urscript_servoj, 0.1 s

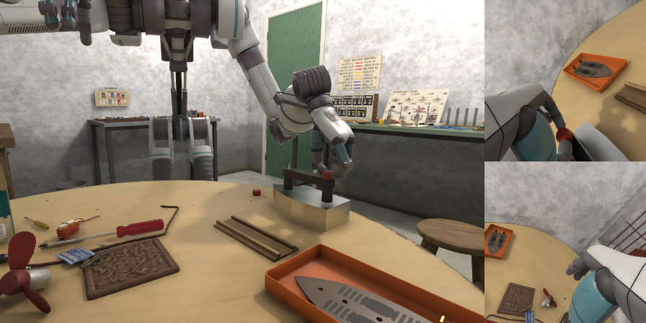R joints 82 58 -52 131 -126 93 -119, 612 -211 423, 0 0 -100, 100 0 0, 119, tips 21 -14 152, 30 130 154, 6 130 155. L joints 27 26 -7 112 13 -81 23, 656 314 114, -1 2 -100, -99 -16 1, 9, tips 25 -37 133, 27 -79 135, 9 -54 83. Torso joints 503. Base. Camera 1236 -54 291, -95 25 -21, 25 97 0
servoj([1.4237, 1.0187, -0.9117, 2.2849, -2.2045, 1.6150, -2.0848]) # right
rq_move(0) # right
set_thumb([0.021, -0.014, 0.152]) # right
set_index([0.030, 0.130, 0.154]) # right
set_middle([0.006, 0.130, 0.155]) # right
servoj([0.4667, 0.4506, -0.1170, 1.9627, 0.2278, -1.4130, 0.4040]) # left
rq_move(235) # left
set_thumb([0.025, -0.037, 0.133]) # left
set_index([0.027, -0.079, 0.135]) # left
set_middle([0.009, -0.054, 0.083]) # left
set_torso([0.503])
set_base([0.000, 0.000, 0.0000])

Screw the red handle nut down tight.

servoj([1.4234, 1.0188, -0.9122, 2.2834, -2.2049, 1.6147, -2.0859]) # right
servoj([0.4871, 0.6031, -0.1425, 1.8939, 0.6460, -1.2491, 0.0089]) # left
rq_move(255) # left
set_thumb([0.025, -0.042, 0.131]) # left
set_index([0.027, -0.073, 0.133]) # left
set_middle([0.009, -0.054, 0.080]) # left
